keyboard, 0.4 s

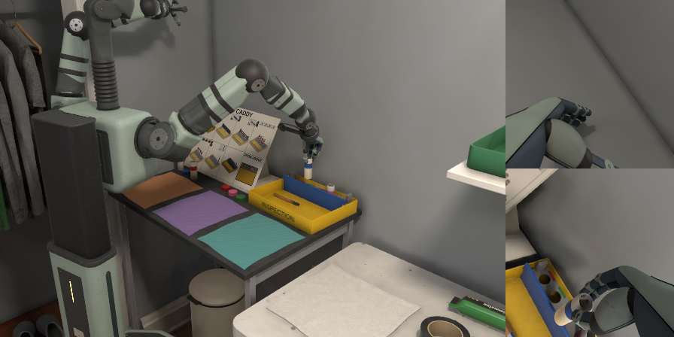R 195 592 1534, -9 99 6, 56 1 83, 18, tips 13 24 104, 20 54 105, 5 55 105, -8 36 47. L -282 127 1844, 26 58 77, 19 75 -63, 80, tips 12 7 104, 18 -85 106, 3 -86 105, -11 -86 102. Base. Camera 757, 0 38 93, 100 0 0

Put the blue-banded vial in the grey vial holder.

R> d38 f25 w10 x15 L> x1
